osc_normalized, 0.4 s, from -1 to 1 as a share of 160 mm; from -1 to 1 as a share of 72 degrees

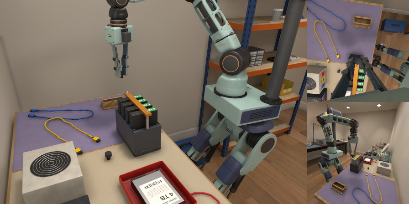R 513 -107 254, -1 -1 -100, -87 -48 1, 23. Base. Camera 696 808 569, -30 -84 -44, -94 33 1

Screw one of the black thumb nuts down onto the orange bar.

[-0.055, 0.324, -0.040, 0.002, 0.000, 0.309, 1.00, 0.000, 0.000, 0.000]
